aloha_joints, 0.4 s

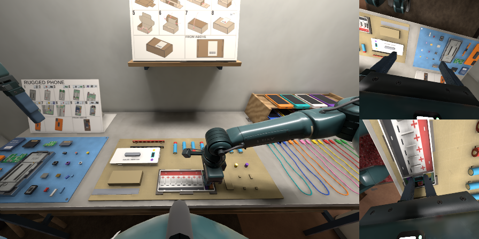R joints 94 34 -112 123 -98 72 -2, 340 -105 33, 0 0 -100, 100 1 0, 25. L joints 145 77 -114 106 111 -115 32, 344 402 322, 0 0 -100, 0 100 0, 110. Torso joints 402. Base. Head 0 38. Camera 114 0 493, 79 0 -61, 0 -100 0
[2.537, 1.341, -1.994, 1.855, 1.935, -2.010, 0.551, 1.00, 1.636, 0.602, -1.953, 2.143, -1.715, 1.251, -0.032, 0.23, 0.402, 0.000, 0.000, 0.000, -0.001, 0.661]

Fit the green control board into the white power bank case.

[2.531, 1.335, -1.997, 1.849, 1.933, -2.004, 0.548, 1.00, 1.613, 0.590, -1.991, 2.119, -1.749, 1.216, -0.033, 0.11, 0.403, 0.000, 0.000, 0.000, 0.001, 0.660]
